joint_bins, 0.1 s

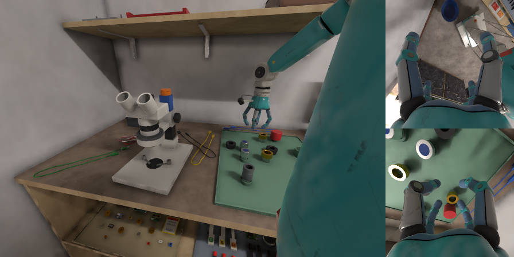R joints 20 104 -63 81 -64 51 -117, 264 -702 104, 1 0 -100, 8 -100 0, 50, tips 0 -32 123, 32 0 123, 0 32 123, -32 0 123. L joints 99 76 -57 103 -60 116 -16, 373 302 486, -5 0 -100, 28 -96 -2, 126, tips 0 73 123, 73 0 123, 0 -73 123, -73 0 123. Torso joints 534. Base. Head -53 24. Camera 132 -74 342, 55 -73 -41, -80 -61 0

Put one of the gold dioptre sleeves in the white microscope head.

124 122 127 114 136 129 117 101 128 128 128 128 128 128 128 128 128 128 128 128 128 128 128 128 128 128 128 255 128 128 128 128 128 128 128 128 128 128 128 128 128 128 128 128 128 128
